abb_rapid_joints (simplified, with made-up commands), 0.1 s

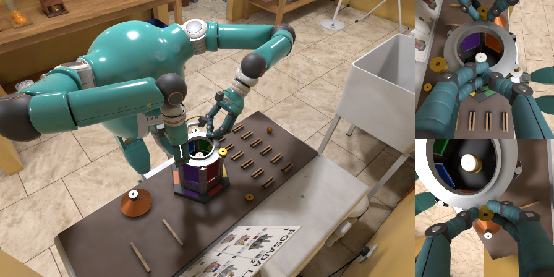R joints 127 64 -84 111 113 -87 93, 431 -117 182, 0 0 -100, 94 -34 0, 13, tips 0 -16 145, 12 11 146, -12 16 147. L joints 98 67 -58 118 -69 58 -109, 424 10 184, 0 -67 -74, -100 1 0, 0, tips 0 2 144, 12 -2 146, -12 -3 145. Torso joints 429. Base. Camera 847 -362 777, -51 44 -74, 65 76 0
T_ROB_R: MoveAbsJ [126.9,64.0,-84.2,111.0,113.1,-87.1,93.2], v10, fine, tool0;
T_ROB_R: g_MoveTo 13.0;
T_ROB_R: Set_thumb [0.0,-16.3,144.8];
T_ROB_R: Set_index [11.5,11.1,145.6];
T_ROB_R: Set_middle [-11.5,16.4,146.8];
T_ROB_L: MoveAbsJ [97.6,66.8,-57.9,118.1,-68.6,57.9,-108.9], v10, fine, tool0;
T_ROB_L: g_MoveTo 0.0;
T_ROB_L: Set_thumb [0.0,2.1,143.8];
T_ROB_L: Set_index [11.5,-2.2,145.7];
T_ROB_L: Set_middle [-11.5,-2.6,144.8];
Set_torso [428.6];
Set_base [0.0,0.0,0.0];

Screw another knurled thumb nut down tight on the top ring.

T_ROB_R: MoveAbsJ [127.7,64.3,-85.1,111.3,113.4,-86.6,104.4], v40, fine, tool0;
T_ROB_R: g_MoveTo 0.4;
T_ROB_R: Set_thumb [0.0,2.1,135.9];
T_ROB_R: Set_index [11.5,1.6,141.1];
T_ROB_R: Set_middle [-11.5,-1.9,139.7];
T_ROB_L: MoveAbsJ [97.5,66.7,-58.2,118.1,-68.7,58.1,-108.8], v40, fine, tool0;
T_ROB_L: Set_thumb [0.0,-7.1,139.1];
T_ROB_L: Set_index [11.5,5.6,141.8];
T_ROB_L: Set_middle [-11.5,4.2,142.0];
Set_base [-0.1,0.0,0.0];
